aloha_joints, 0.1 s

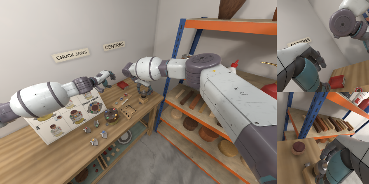R joints 105 8 -110 67 82 -104 153, 780 -28 107, 0 1 -100, -9 -100 -1, 50, tips 22 23 153, 33 93 154, 10 94 154. L joints 71 64 -67 115 16 -36 63, 764 237 224, 55 -16 -82, -79 23 -57, 46, tips 22 -24 153, 34 -91 154, 9 -91 154. Torso joints 537. Base. Head 2 40. Camera 154 3 643, 76 2 -65, 3 -100 0
[1.240, 1.118, -1.163, 2.012, 0.286, -0.627, 1.108, 0.39, 0.022, -0.024, 0.153, 0.034, -0.091, 0.154, 0.009, -0.091, 0.154, 1.825, 0.148, -1.917, 1.169, 1.428, -1.822, 2.662, 0.42, 0.022, 0.023, 0.153, 0.033, 0.093, 0.154, 0.010, 0.094, 0.154, 0.537, 0.000, 0.000, 0.000, 0.027, 0.705]

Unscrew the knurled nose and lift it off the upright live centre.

[1.237, 1.118, -1.163, 2.011, 0.284, -0.625, 1.110, 0.39, 0.021, -0.024, 0.153, 0.034, -0.091, 0.154, 0.010, -0.091, 0.154, 1.819, 0.134, -1.923, 1.140, 1.448, -1.837, 2.676, 0.41, 0.022, 0.024, 0.153, 0.033, 0.093, 0.154, 0.010, 0.094, 0.154, 0.538, 0.000, 0.000, 0.000, 0.027, 0.705]
